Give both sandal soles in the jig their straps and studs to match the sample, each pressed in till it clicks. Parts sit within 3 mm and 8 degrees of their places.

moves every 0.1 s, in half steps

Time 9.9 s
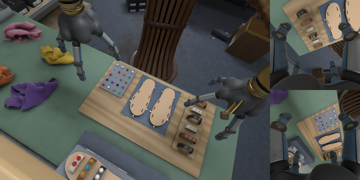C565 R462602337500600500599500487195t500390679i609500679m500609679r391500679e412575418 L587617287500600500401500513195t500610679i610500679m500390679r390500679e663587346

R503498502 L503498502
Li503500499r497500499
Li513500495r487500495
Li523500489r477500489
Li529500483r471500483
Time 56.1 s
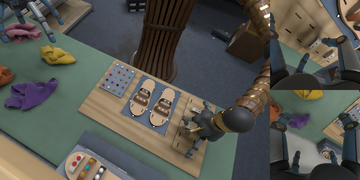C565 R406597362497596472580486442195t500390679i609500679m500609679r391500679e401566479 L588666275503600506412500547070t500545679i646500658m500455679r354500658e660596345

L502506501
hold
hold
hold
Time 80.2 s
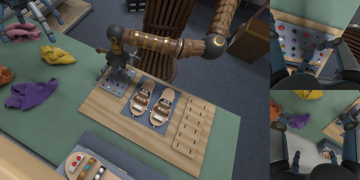C565 R406597362497596472580486442195t500390679i609500679m500609679r391500679e401566479 L486671364500600501446499584022t500521663i646500657m500479663r355500658e590600350

L500508503
L500518503
L502524501
L503526500
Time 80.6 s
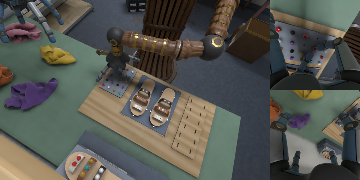C565 R406597362497596472580486442195t500390679i609500679m500609679r391500679e401566479 L486675364500600501446499584022t500521663i646500657m500479663r355500658e590602351

L502524501
L502516501t500498500m500503500
L502508501t500495500m500505500
L502504501
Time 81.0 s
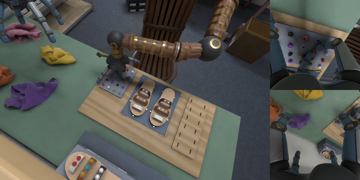C565 R406597362497596472580486442195t500390679i609500679m500609679r391500679e401566479 L485679364500600501446499584015t500518663i646500657m500483663r355500658e590605352

Lt500495500m500505500
Lt500495500m500504500
Lt500500499i499500501m500500499r501500501
Lt500501499i497500503m500500499r502500502
Li496500503r503500503
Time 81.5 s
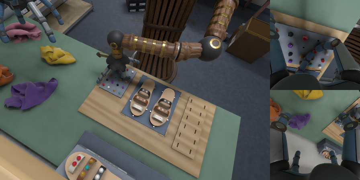C565 R406597362497596472580486442195t500390679i609500679m500609679r391500679e401566479 L485679364500600500446499584012t500515663i646500658m500484663r355500658e590605352

Li496500503r503500503
L503498502t500499500m500501500
L503488502i495500504m500502499r502500502
L503476502i494500505r503500503e494484498
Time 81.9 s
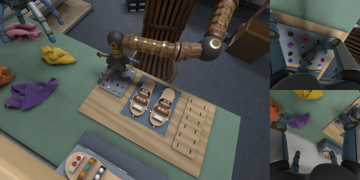C565 R406597362497596472580486442195t500390679i609500679m500609679r391500679e401566479 L486678364500600501446499584012t500516662i641500662m500484662r358500661e590605352

L502456501t500498499i493500505m500503498r504500503e494472495
L504440498i493500505r504500503e495468493
L512432489i494500504e502470491
L520434478r499500499e510466487
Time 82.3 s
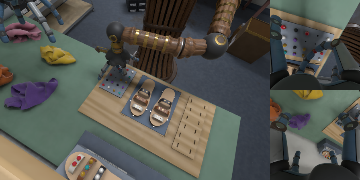C565 R406597362497596472580486442195t500390679i609500679m500609679r391500679e401566479 L486667363499600500446499584011t500516662i632500668m500484662r366500667e591598350

L534446458i497500502
L549460442
L560476428
L565492422
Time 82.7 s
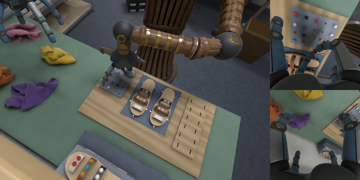C565 R406597362497596472580486442195t500390679i609500679m500609679r391500679e401566479 L496658350499600500446499584011t500516662i630500670m500484662r367500669e601594345

L565500419e555494485
L565500419e551492487
L565498419e552496490
L566498420498500499500e547496492
